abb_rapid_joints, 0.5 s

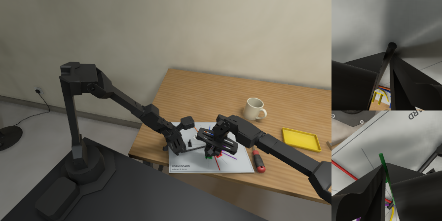R joints 62 46 54 8 71 54, 309 62 874, -4 21 -98, -10 97 21, 3. L joints 45 12 133 71 11 -70, 318 162 828, 24 -50 -83, 75 64 -16, 7. Camera -133 36 1511, 65 31 -69, 44 -90 0
T_ROB_R: MoveAbsJ [62.2,46.2,53.7,8.3,70.7,54.3], vmax, fine, tool0;
T_ROB_R: g_MoveTo 3.2;
T_ROB_L: MoveAbsJ [44.5,11.7,132.6,71.1,11.4,-70.4], vmax, fine, tool0;
T_ROB_L: g_MoveTo 7.0;

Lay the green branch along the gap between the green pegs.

T_ROB_R: MoveAbsJ [61.0,44.6,57.1,10.1,71.0,43.1], vmax, fine, tool0;
T_ROB_R: g_MoveTo 0.0;
T_ROB_L: g_MoveTo 0.0;
